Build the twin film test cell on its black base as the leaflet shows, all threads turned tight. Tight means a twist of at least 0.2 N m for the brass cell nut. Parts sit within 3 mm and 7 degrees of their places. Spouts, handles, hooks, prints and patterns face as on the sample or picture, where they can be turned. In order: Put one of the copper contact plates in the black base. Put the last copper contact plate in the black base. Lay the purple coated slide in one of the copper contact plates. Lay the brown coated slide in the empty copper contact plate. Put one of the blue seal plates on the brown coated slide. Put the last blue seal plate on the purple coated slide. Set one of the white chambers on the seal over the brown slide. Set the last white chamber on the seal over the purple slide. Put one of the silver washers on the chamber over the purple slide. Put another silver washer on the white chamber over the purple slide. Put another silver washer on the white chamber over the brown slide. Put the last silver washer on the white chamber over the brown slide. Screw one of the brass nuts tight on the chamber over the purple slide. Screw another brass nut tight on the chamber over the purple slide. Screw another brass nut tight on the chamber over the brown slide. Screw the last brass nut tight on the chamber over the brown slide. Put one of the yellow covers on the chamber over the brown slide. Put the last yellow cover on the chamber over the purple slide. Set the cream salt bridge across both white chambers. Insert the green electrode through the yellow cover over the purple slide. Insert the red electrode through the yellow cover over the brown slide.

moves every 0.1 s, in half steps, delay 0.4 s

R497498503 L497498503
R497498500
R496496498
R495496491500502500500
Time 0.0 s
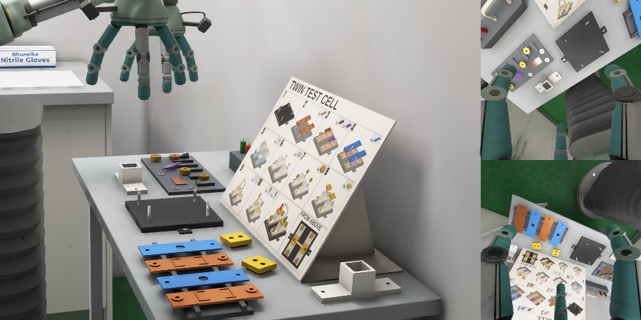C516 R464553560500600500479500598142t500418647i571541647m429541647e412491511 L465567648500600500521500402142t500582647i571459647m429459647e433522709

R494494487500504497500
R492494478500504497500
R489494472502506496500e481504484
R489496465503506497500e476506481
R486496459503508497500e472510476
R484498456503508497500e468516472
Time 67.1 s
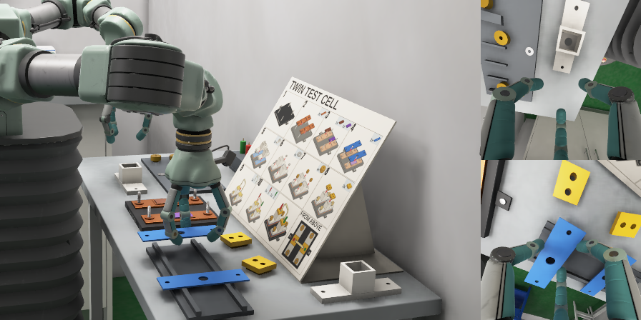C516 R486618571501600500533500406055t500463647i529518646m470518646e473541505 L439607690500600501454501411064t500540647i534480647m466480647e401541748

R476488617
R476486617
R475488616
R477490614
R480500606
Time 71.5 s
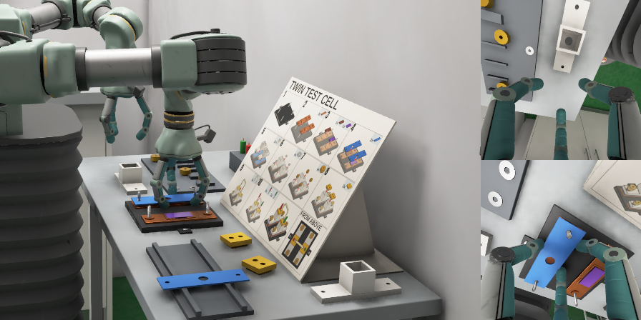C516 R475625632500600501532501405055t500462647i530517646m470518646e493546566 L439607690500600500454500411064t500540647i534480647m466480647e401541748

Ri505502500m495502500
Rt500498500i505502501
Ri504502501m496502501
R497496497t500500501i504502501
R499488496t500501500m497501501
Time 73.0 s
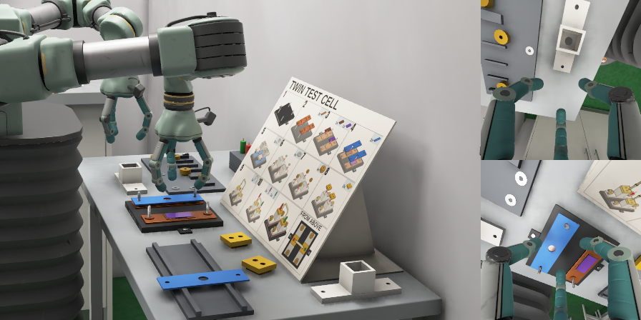C516 R475615632500600500532500405068t500458647i536521646m464521647e493539566 L439607690500600500454500411064t500540647i534480647m466480647e401541748

R514496430
R520494407i501500500
R525494390
R525494381
R525496379
R527496377
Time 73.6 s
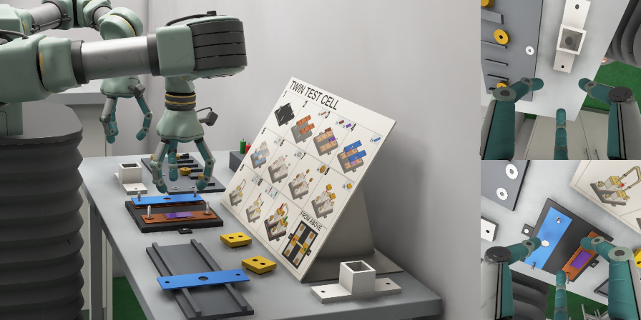C516 R477615626500600500532500405071t500456646i538522646m462522646e493538559 L439607690500600500454500411064t500540647i534480647m466480647e401541748

R527494380
R527494380
R527494380
R527494380
R527494380
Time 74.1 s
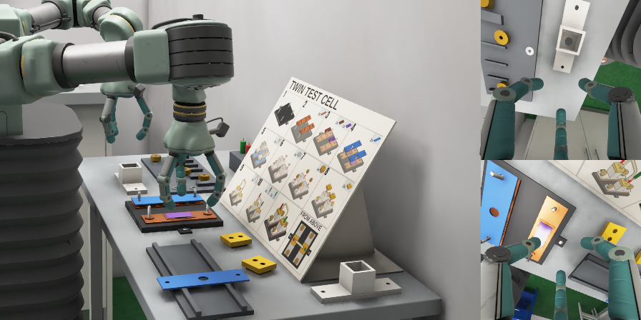C516 R483614599500600501532501405072t500456646i538522646m462522646e487537530 L439607690500600500454500411064t500540647i534480647m466480647e401541748

R527494380e429508416
R527494380
R527494383
R525494387
R523494397
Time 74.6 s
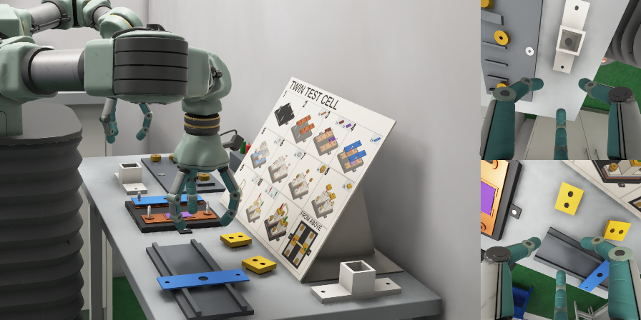C516 R490613571500600501532501405072t500456646i538522646m462522646e472539504 L439607690500600500454500411064t500540647i534480647m466480647e401542748

R518496419
R510496444
R505496472
hold
hold
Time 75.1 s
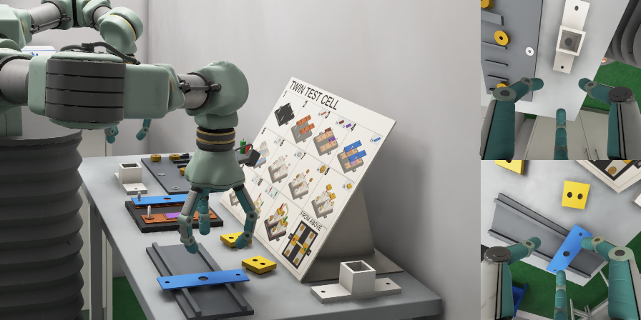C516 R496612544500600501532501405072t500456646i538522646m462522646e454544487 L439607690500600500454501411064t500540647i534480647m466480647e401542748

hold
hold
hold
R497496503
R495496504
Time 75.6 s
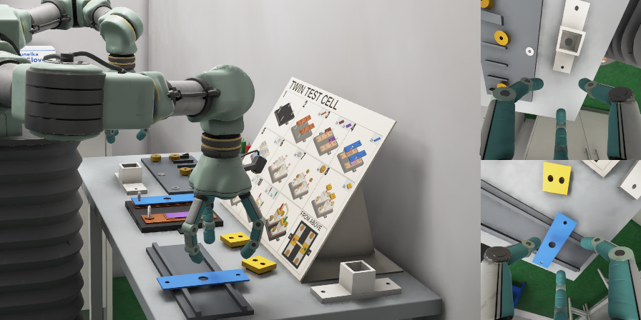C516 R498612536500600500532500405072t500456646i538522646m462522646e450546484 L439607690500600500454500411064t500540647i534480647m466480647e401542748

hold
hold
hold
R497510500
R497524500498498501500
R497540500
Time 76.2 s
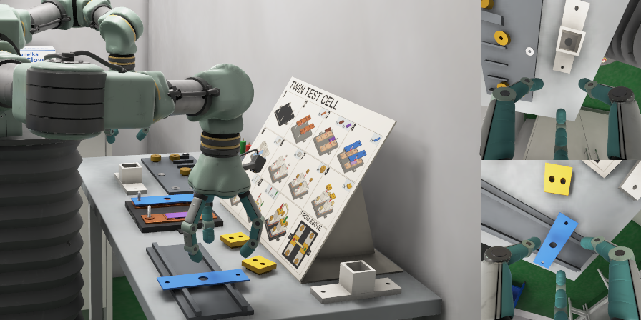C516 R497612537500600500532500405072t500456647i538522646m462522646e450546484 L439607690500600500454501411064t500540647i534480647m466480647e401542748

R498546501
R498544501
R497538500
R497528500
R497518500
R498508501
